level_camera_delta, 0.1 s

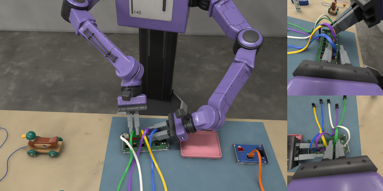R -36 669 476, 6 76 -64, -100 0 -9, 10. L 26 702 488, -91 41 -1, -2 -1 100, 23. Camera 1531, 0 72 69, 100 1 0

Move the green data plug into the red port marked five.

R500510497500500500491 L501516500502500497500
